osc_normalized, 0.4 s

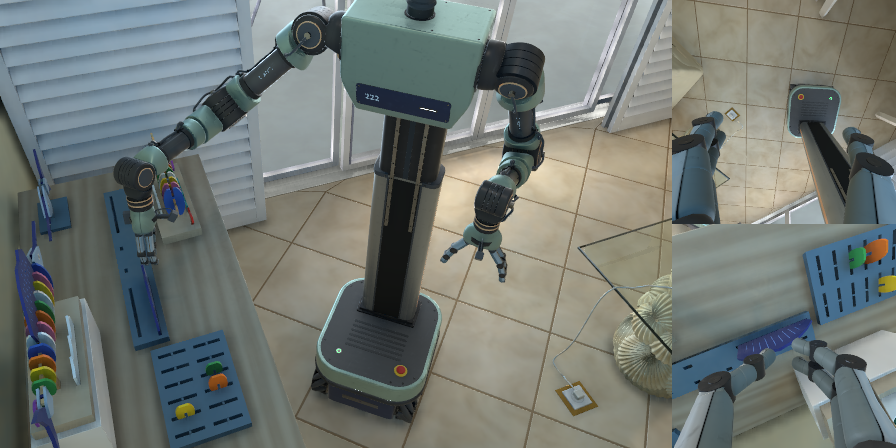R 514 -514 216, 19 9 -98, 88 42 21, 17, tips 0 -18 145, 12 17 147, -12 16 147. L 260 257 220, 0 0 -100, 0 -100 0, 126, tips 0 75 145, 12 -74 147, -12 -74 147. Base. Camera 1314 231 1375, -66 -22 -72, -34 94 3

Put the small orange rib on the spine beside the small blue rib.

[0.002, 0.006, 0.002, 0.000, 0.000, 0.000, 0.73, 0.000, 0.000, 0.000, 0.000, 0.000, 0.000, 0.000, 0.000, 0.000, 0.001, 0.006, -0.002, 0.000, 0.000, 0.000, -1.00, 0.000, 0.000, 0.000, 0.000, 0.000, 0.000, 0.000, 0.000, 0.000, 0.256, 0.352, 0.326]
